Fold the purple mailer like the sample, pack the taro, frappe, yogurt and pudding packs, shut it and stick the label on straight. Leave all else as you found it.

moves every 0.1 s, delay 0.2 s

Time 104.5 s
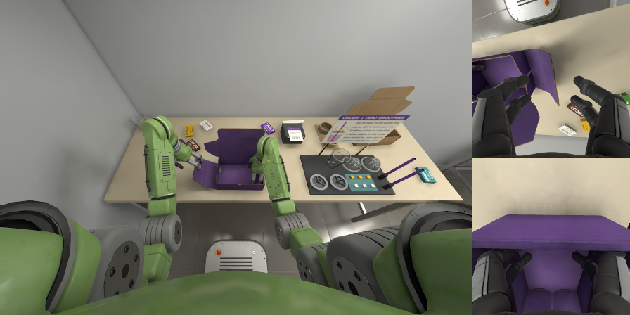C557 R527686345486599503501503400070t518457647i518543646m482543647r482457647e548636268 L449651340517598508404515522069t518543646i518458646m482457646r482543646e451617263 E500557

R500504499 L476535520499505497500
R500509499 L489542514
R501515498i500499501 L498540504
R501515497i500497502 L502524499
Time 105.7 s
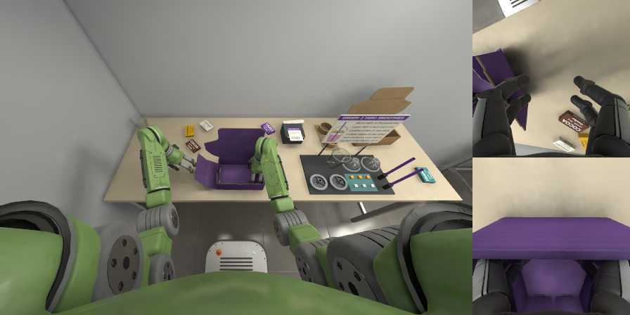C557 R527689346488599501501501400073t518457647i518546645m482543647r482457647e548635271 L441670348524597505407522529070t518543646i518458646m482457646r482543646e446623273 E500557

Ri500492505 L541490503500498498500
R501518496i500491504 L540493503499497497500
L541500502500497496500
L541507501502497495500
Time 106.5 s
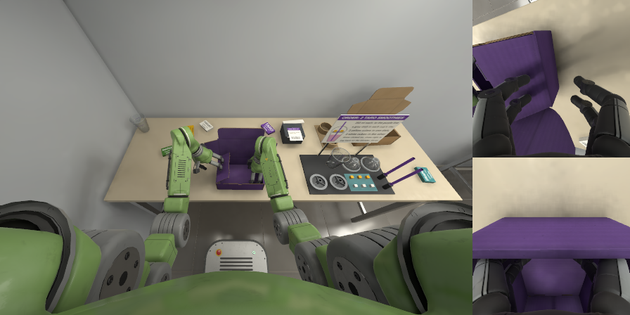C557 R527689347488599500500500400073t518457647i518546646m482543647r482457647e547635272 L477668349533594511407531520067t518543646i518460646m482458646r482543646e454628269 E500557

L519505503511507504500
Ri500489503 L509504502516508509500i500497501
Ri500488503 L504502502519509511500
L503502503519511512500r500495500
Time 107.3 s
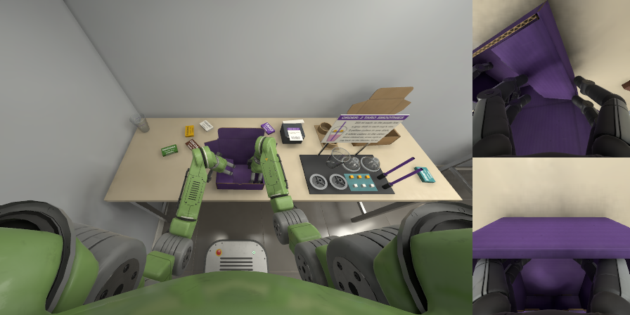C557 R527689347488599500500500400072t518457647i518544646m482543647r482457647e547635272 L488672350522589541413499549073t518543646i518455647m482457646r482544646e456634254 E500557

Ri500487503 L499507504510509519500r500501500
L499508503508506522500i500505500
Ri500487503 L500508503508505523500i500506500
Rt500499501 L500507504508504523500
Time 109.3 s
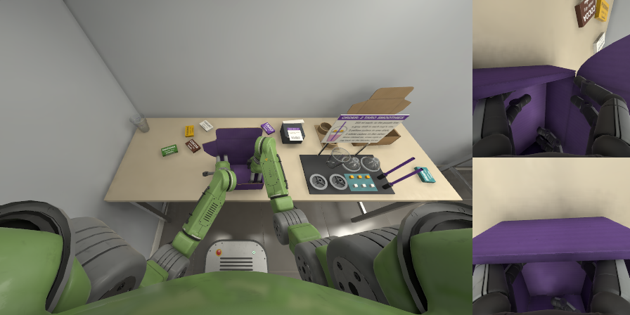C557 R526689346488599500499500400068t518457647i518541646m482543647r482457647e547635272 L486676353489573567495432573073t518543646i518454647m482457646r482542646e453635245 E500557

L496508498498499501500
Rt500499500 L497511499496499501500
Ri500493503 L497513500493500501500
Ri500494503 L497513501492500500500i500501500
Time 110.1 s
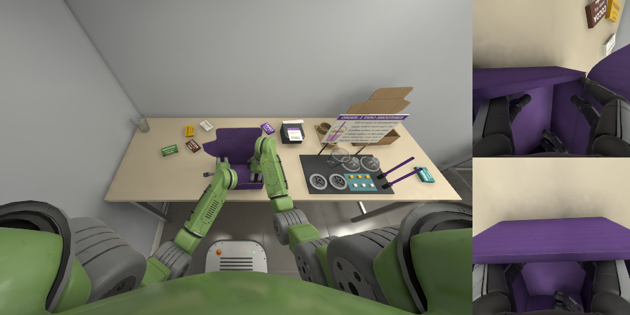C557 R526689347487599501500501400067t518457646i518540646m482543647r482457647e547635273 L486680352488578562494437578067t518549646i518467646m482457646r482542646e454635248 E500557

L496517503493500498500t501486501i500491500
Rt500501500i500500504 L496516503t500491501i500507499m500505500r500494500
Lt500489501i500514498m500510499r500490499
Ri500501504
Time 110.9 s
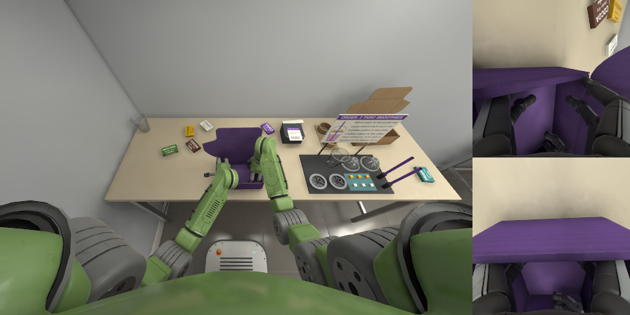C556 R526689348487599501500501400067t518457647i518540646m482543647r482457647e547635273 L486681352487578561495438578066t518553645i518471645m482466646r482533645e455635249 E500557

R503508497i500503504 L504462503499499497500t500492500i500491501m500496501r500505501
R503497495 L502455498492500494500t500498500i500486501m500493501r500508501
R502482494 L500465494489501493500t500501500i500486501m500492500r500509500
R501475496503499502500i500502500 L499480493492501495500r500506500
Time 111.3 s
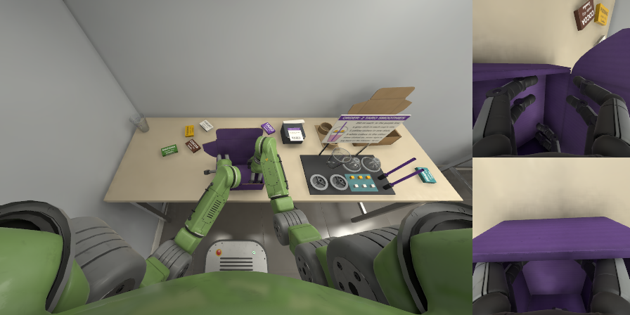C557 R527688345488599500500500400069t518457647i518542648m482543647r482457647e548635270 L487669350487578562493437577057t518541646i518469646m482464647r482535646e455633246 E500557

Ri500499498 L499491495496501498500
R499497498i500499497
hold
R500500500 L500500500
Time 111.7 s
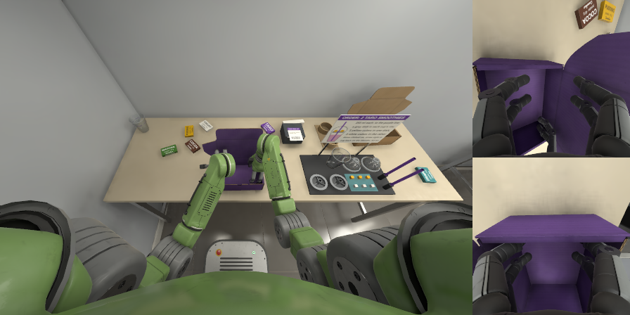C557 R526681344486599502501503400070t518457647i518543649m482543647r482457647e548635268 L486662348492584554491445583069t518543646i518458647m482458646r482542646e456630249 E500557

R500492499 L499498498499500499500
R500470496 L497494492495502497500
R500454493501500500500 L492491486492503496500t500504500i500496500m500496500r500504500
R501460489 L482488481493503498500
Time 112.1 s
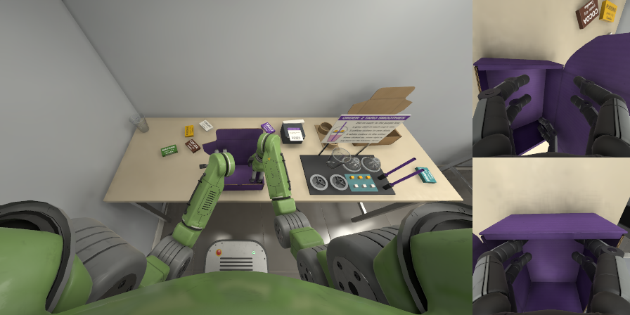C557 R526680344486599503501503400070t518457647i518543647m482543647r482457647e548634268 L486662347493584553491446584069t518543646i518457647m482457646r482542646e456630248 E500557

R503474484500500498500 L472488479495504501500
R507485477499500497500 L461488480497505504500
R510491470499500497500 L451489485497505507500
R512494466499500497500 L447493496497505507500
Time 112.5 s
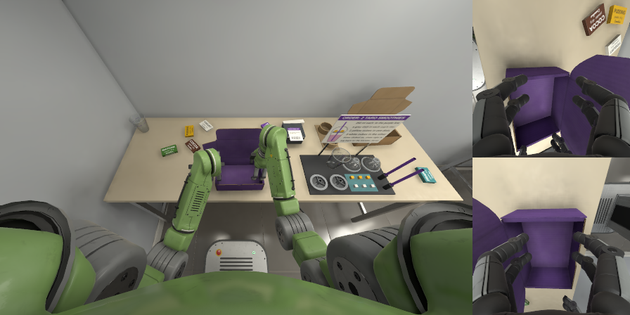C557 R528663339487599504501504400070t518457647i518543647m482543647r482457647e548631267 L477657339497589545496455589077t518546646i518454647m482454646r482546647e454628245 E500557

R514495464499500497500 L447498509497505507500
R514496466499500497500 L449504521496505506500
R513497469499500497500 L452509529495505505500
R512497471499501497500 L454511533493506504500
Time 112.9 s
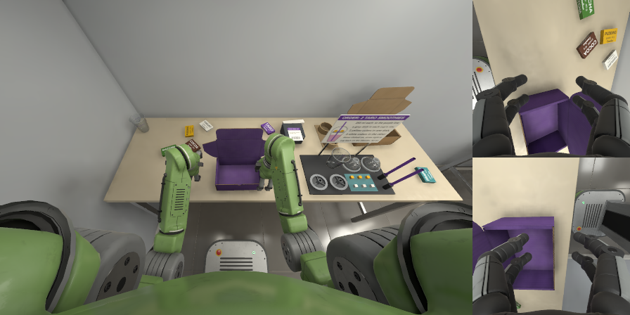C557 R532661326491600504501504400070t518457647i518543647m482543647r482457647e550629254 L457654339493591542506459591077t518546646i518454647m482454646r482546646e453626242 E500557

R511498473499501497500 L455513534492507504500
R511499475499500497500 L455513534491509503500
R511499475498500498500 L455514534489511502500
R511499476498501498500 L454513534487512501500
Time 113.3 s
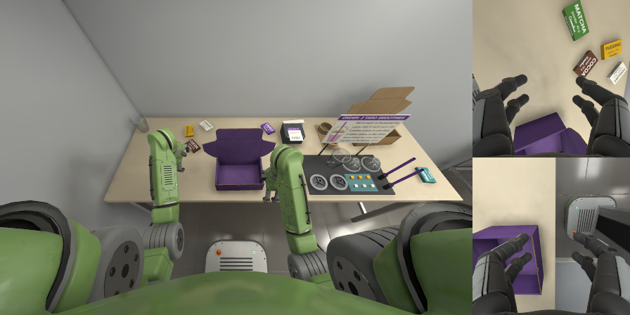C557 R538659312496600503500503400070t518457647i518543647m482543647r482457647e552627241 L434660354492595531518471594077t518546646i518454647m482454646r482546646e451624259 E500557

R510499478499501498500 L456512533486513500500
R509500482499500498500 L462510529487514498500
R508500484498500498500e502477481 L468508525488514498500e485484529
R506500487 L475506519490512498500
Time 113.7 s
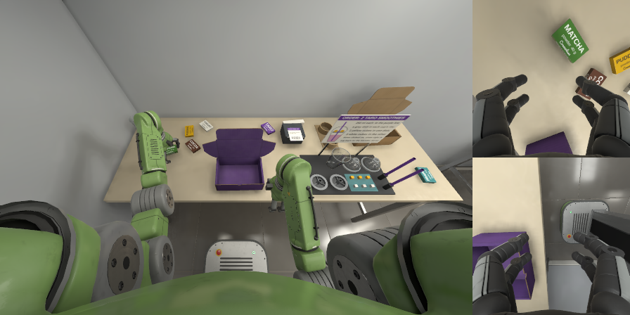C557 R542658303498600502499502400070t518457647i518543647m482543647r482457647e554625231 L418666367496599514534488593077t518546646i518454647m482454646r482546646e442615285 E500557

R503500492 L486501510
hold
L501499499
hold
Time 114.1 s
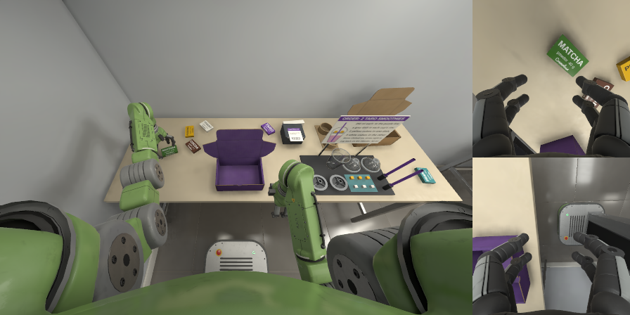C557 R545659297500600500499500400070t518457647i518543647m482543647r482457647e555620224 L407670374501600499548500588077t518546646i518454647m482454646r482546646e433606301 E500557

hold
hold
R501499499 L500499499
R501499498
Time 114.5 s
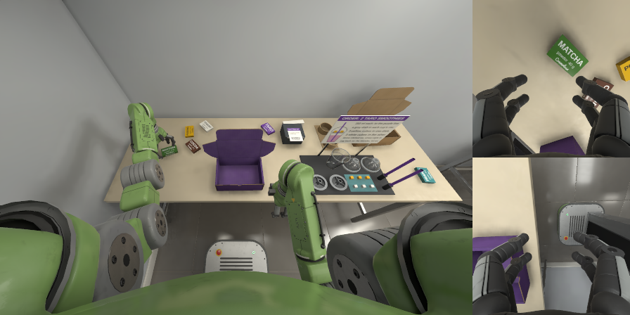C557 R545659298500600500499500400070t518457647i518543647m482543647r482457647e555620225 L407669374500600500548500588077t518546646i518454647m482454646r482546646e433606302 E500557

L501499498
R501500498
hold
hold
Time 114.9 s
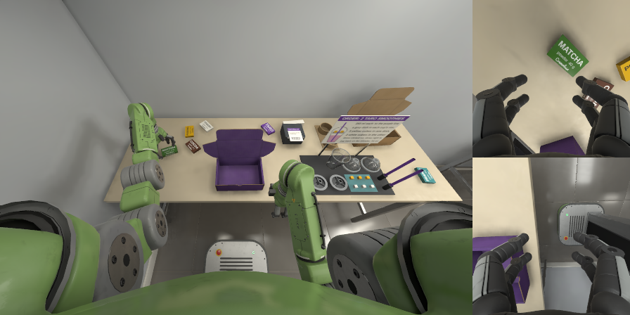C557 R545659297500600500499500400070t518457647i518543647m482543647r482457647e555620224 L407669374500600500548500588077t518546646i518454647m482454646r482546646e433607301 E500557

hold
B504502495
B514506483
B526512468
L499502503499500500500 B537516455
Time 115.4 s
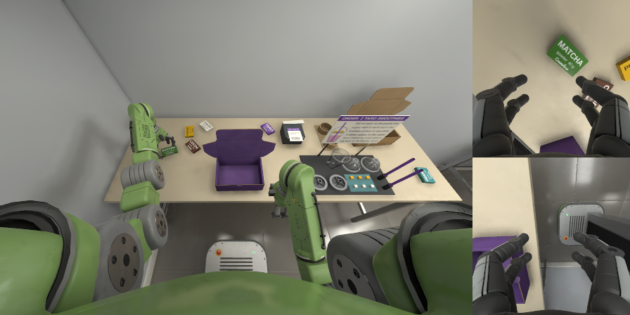C557 R545659298500600500499500400070t518457647i518543647m482543647r482457647e554620225 L407669374500600500548500588077t518546646i518454647m482454646r482546646e433607302 E500557

B545519446
B549521441
B549521440
B545519444
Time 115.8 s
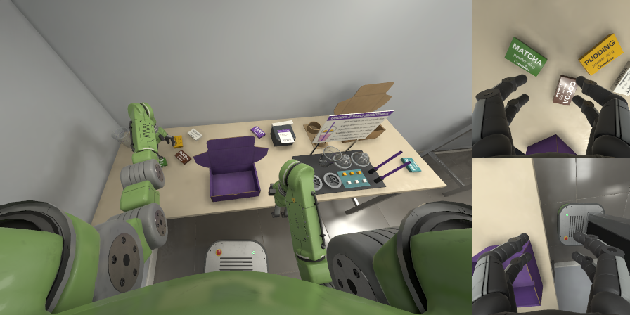C557 R545659299500600501499501400070t518457647i518543647m482543647r482457647e553620228 L407669375500600500548500588077t518546646i518454647m482454646r482546646e433606308 E500557

B538515453
B528512465
B516507480
hold
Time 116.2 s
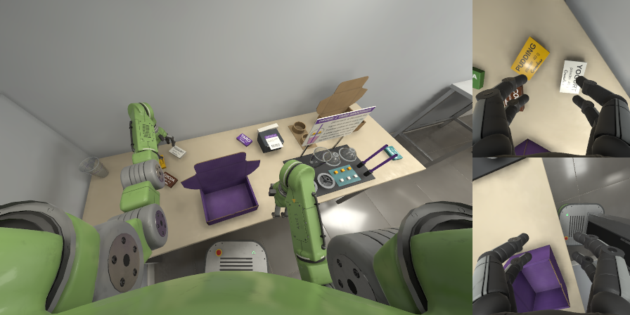C557 R546659296500600500499500400070t518457647i518543647m482543647r482457647e556619222 L408670373500600499548501588077t518547646i518454647m482454646r482546646e434606299 E500557

hold
hold
hold
hold
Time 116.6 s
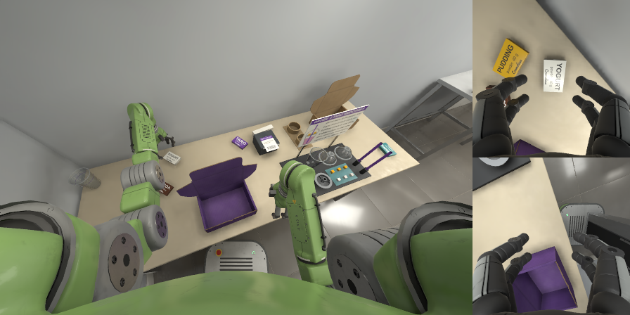C557 R545659296500600500499500400070t518457647i518543647m482543647r482457647e555619222 L407669373500600500548500588077t518547646i518454647m482454646r482546646e433607300 E500557

hold
hold
hold
hold
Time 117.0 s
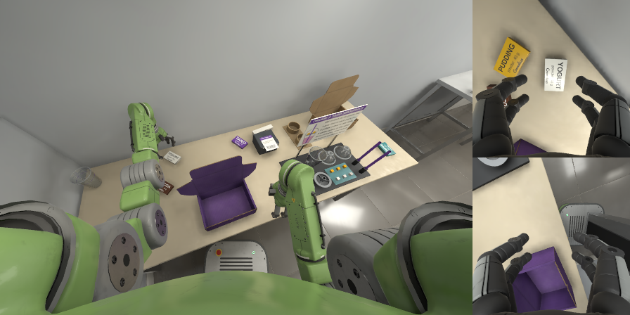C557 R545659297500600500499500400070t518457647i518543647m482543647r482457647e555620224 L407669374500600500548500588077t518547646i518454647m482454646r482546646e433606302 E500557

hold
hold
hold
hold
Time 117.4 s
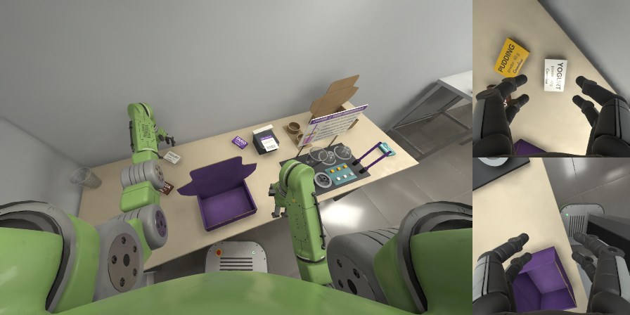C557 R545659297500600500499500400070t518457647i518543647m482543647r482457647e555620224 L407669374500600500548500588077t518547646i518454647m482454646r482546646e433607301 E500557

hold
hold
hold
hold
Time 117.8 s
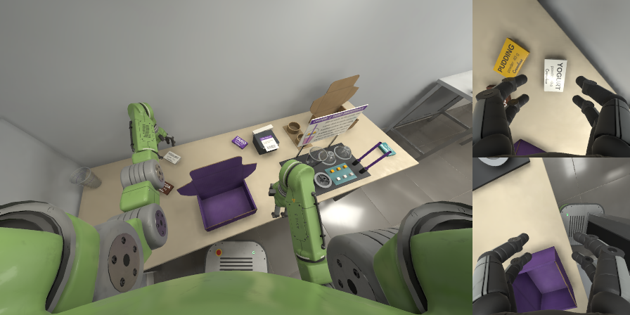C557 R545659297500600500499500400070t518457647i518543647m482543647r482457647e555620224 L407669374500600500548500588077t518547646i518454647m482454646r482546646e433606301 E500557

L505499500500502500500e502506501
L509498501500503500500e504506501
L507498501e503502500
Le501499500
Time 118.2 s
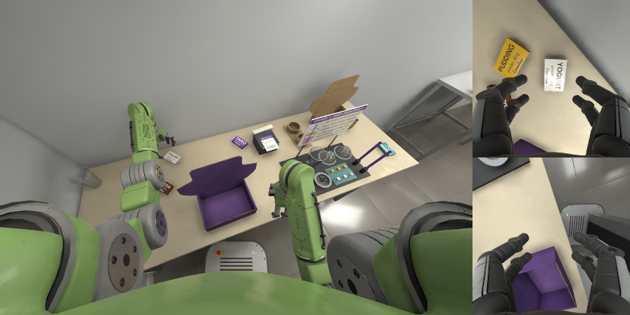C557 R545659297500600500499500400070t518457647i518543647m482543647r482457647e555620224 L407669374500600500549500587077t518547646i518454647m482454646r482546646e433607302 E500557

hold
hold
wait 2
L500499499
hold
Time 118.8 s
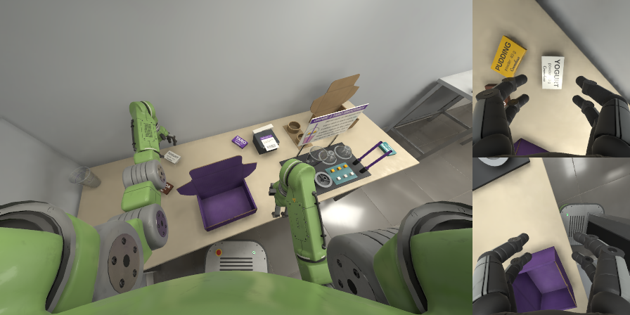C557 R545658297500600500499500400070t518457647i518543647m482543647r482457647e555619224 L409668375500600500551500586077t518547646i518454647m482454646r482546646e434607302 E500557

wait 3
L501515499t500497500i500502500m500503500r500498500
L502532499i500504500m500504500r500496500
L502536499t500493500i500509500m500509500r500491500
L501532499t500499500i500501500m500501500r500499500
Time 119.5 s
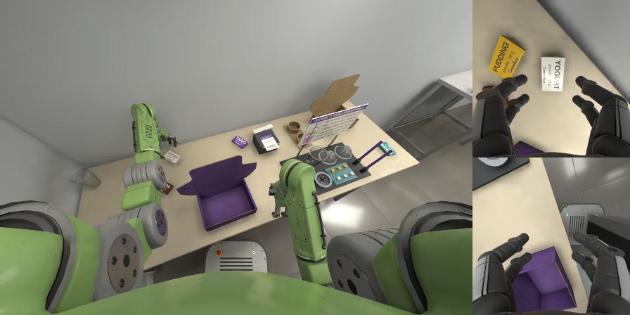C557 R545658297500600500499500400070t518457647i518543647m482543647r482457647e555619224 L409673375500600499551500586075t518545646i518454647m482455646r482545646e434608302 E500557

L501528499t500495500i500506500m500507500r500494500
L501523499t500501500i500498500m500498500r500502500
L501513499
L500503499
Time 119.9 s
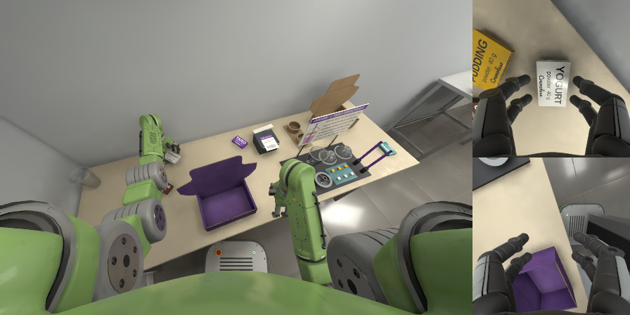C557 R545658297500600500499500400070t518457647i518543647m482543647r482457647e555619224 L410687375500600499551501586065t518541646i518460647m482461646r482540647e434611303 E500557

hold
L501499499t500497500i500503500m500503500r500497500
L501499499t500491500i500509500m500509500r500491500
Lt500488500i500512500m500512500r500488500
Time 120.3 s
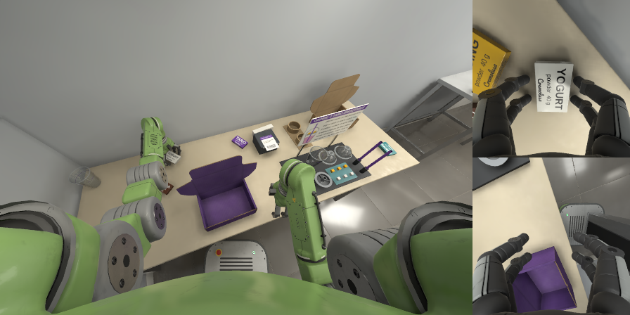C557 R545658297500600500499500400070t518457647i518543647m482543647r482457647e555619224 L410689375500600500551500586068t518542646i518458647m482458646r482542647e434611303 E500557

Lt500499500i500502500m500502500r500498500
Lt500496499i500506499m500506499r500493499
Lt500493499i500511498m500511498r500489498
Lt500490498i500514497m500514497r500486497
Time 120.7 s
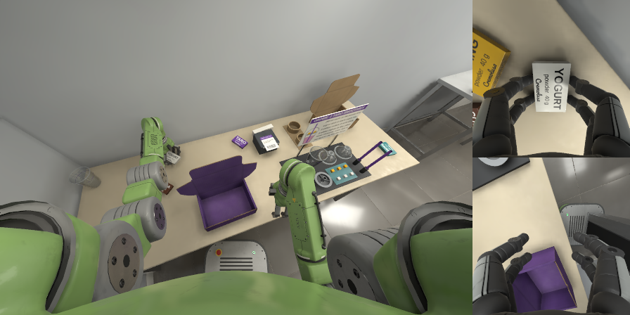C557 R545658297500600500499500400070t518457647i518543647m482543647r482457647e555619224 L410689375500600500551500586054t518535647i518465647m482465647r482535647e434611303 E500557

hold
hold
Lm500512498
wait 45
L500478499
L501458499501501500500
L506450498501501501500
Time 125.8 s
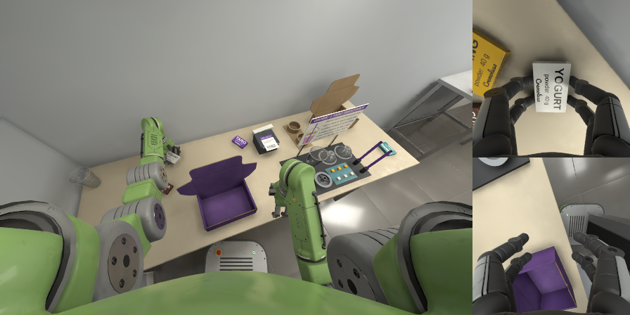C557 R545658297500600500499500400070t518457647i518543647m482543647r482457647e555619224 L410689375500600500551500586050t518533646i518467646m482467646r482533646e434611303 E500557

L512451496501502501500
L522451495503503502500
L531452494505504503500
L533452492508502503500
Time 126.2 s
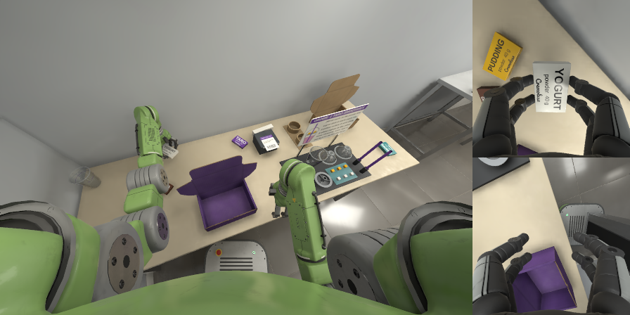C557 R545658297500600500499500400070t518457647i518543647m482543647r482457647e555619224 L412670374499600502552499585050t518533646i518467646m482467646r482533646e436610299 E500557

L533451490511499502500
L532452486515495500500
L531453484518492499500
L530454481520489497500
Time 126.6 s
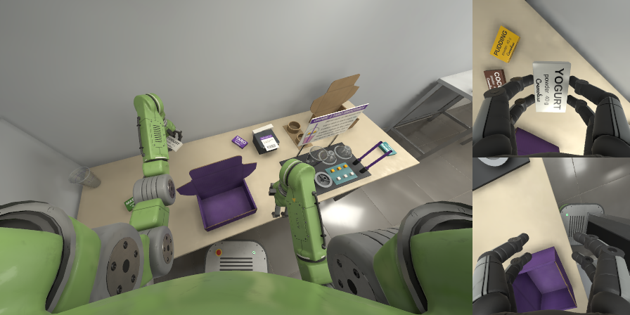C557 R545658297500600500499500400070t518457647i518543647m482543647r482457647e554619224 L425649371495599515554490584050t518533646i518467646m482467646r482533646e443611290 E500557

L530455479522487494500
L530456477522485492500
L530457476521485490500
L529456477520486488500
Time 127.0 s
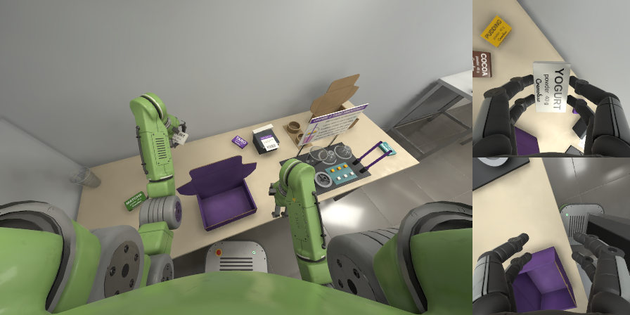C557 R545658297500600500499500400070t518457647i518543647m482543647r482457647e554619225 L438629365494590544540462583050t518533646i518467646m482467646r482533646e449617275 E500557

L527455478518487487500
L525452481517490487500
Re500501500 L524454481515494488500e505498491
L528467472512498496500
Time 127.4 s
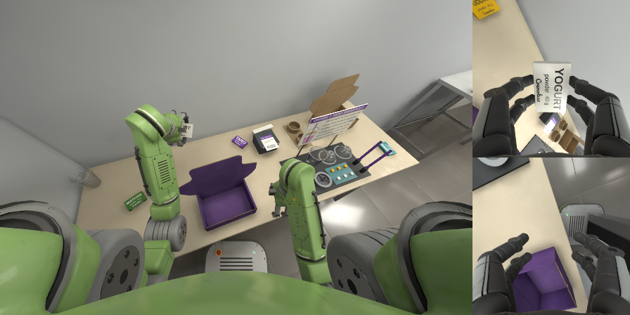C557 R545658298500600500499500400070t518457647i518543647m482543647r482457647e554619225 L449612357495575565517436575050t518533646i518467646m482467646r482533646e453622264 E500557

L534483460510500505500
L534492453508500508500
L530497450506499508500
L525503449504497507500
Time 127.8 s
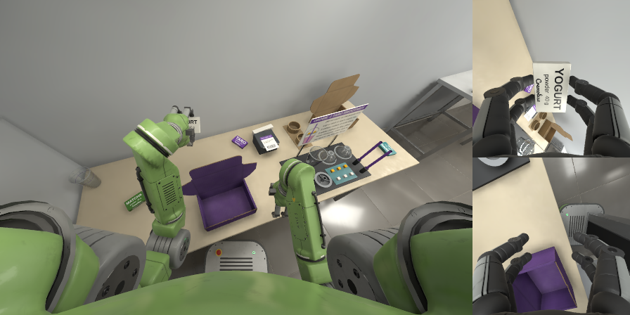C557 R545658297500600500499500400070t518457647i518543647m482543647r482457647e554619225 L463595344496559581506420559050t518533646i518467646m482467646r482533646e456624254 E500557

L520510449501495505500
L514519451496494502500
L510526454491493499500
L508535460486492495500
